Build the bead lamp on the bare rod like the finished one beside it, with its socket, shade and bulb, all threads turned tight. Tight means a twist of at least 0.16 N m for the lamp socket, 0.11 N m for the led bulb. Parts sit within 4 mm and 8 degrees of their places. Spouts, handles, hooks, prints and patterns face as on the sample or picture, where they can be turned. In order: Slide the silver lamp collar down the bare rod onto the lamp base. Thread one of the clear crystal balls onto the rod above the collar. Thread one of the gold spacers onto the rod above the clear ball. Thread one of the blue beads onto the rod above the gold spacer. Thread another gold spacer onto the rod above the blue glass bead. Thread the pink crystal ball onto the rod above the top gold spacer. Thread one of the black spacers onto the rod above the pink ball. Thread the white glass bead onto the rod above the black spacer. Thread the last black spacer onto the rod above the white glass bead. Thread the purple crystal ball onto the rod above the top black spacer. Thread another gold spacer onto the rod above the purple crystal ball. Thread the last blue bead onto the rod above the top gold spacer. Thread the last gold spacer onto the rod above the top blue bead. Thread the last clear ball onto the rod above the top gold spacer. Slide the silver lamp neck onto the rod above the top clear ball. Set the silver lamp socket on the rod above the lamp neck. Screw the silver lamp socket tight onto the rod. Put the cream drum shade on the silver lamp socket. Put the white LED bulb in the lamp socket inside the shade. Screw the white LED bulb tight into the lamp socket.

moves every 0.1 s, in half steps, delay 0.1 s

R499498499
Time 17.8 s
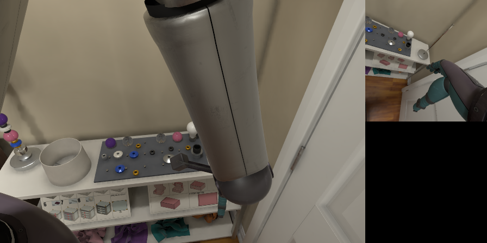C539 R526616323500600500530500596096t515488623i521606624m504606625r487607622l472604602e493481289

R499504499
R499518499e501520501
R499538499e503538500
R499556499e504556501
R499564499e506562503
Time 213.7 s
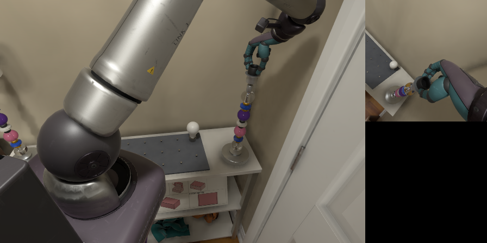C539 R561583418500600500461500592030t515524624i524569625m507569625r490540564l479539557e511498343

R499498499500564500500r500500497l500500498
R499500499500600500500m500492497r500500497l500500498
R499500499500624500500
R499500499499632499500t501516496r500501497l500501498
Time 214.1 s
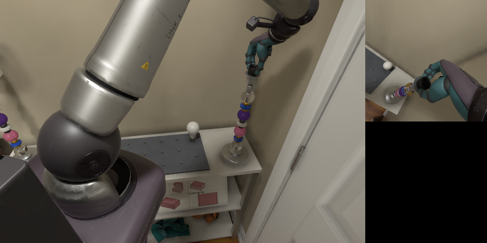C539 R561583418499600499488500599030t515524624i524569625m506568625r490540560l479539554e506494342

R499502499500632497500t501518495i499493498m500491497l500501498e372470556
R499502499500624497500t501520495i499491498m500490497
R499502499500620497500t502521494r499501499l500501499
R500502497500618500500
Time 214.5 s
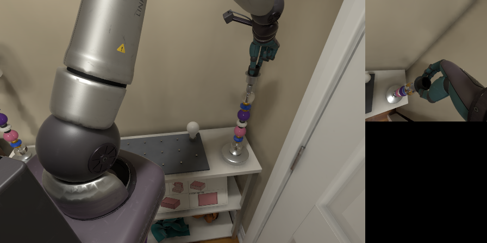C539 R561584418499600499556501583029t515524624i524568625m506568625r491541557l479541552e487488348

R501502499499622499500m500489496r500501499l500501499e342596647
R501500499499630499500r500502499
R500498500497636497500
R500498500496642496500
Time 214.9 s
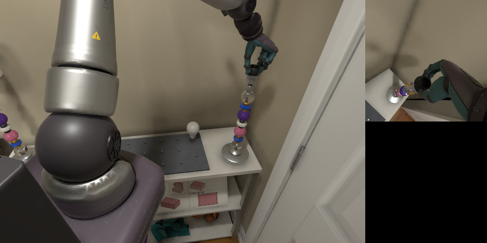C539 R561584418498600501595502530029t515524624i524568625m506568625r490542556l478542551e464498369

R500498500496646496500
R501498499497648497500
R500500497496650499500t505522494m499490497
R500500497497644500500
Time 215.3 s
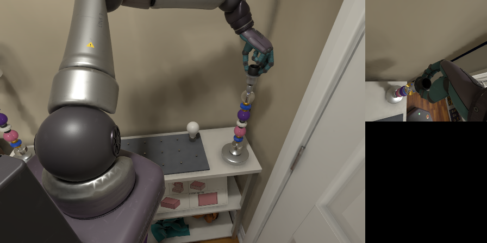C539 R561583419500600502584501446029t512524624i524567625m506568625r490543556l478542551e461527388

R499500496496626501500
R500500494497598503500t507521494
R500500494497562503500
hold
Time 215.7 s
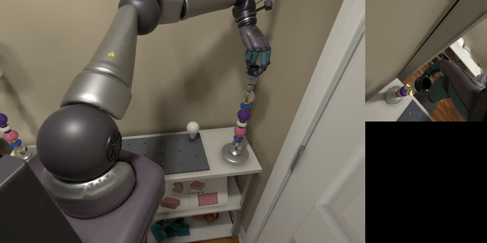C539 R561583419501600501532500405029t513524624i524568625m505569625r490543556l478542551e480535389

hold
Ri498491497
hold
Rt505519495
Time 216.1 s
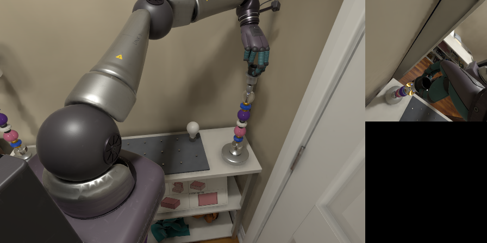C539 R561584419501600500524500403029t514524624i524568625m505569625r490543556l478542551e482536389

Rt502508498i500496499m500495498
R501500496499498501500t500499500i501500500m500501500
Rt500498500i500503500m500503500
R500500497499494501500t500496500i500505500m500504500
